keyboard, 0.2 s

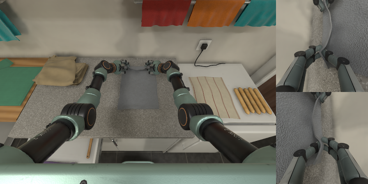R 69 633 637, -48 58 65, 1 -74 67, 0, tips 0 -8 147, 12 6 148, -12 6 147. L -79 631 637, 49 58 65, -1 75 -66, 0, tips 0 6 146, 12 -7 148, -12 -8 147. Base. Head 0 56. Camera 829, 0 83 55, 100 0 0

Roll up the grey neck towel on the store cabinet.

R> f5 s4 k1 L> f6 s4 k1
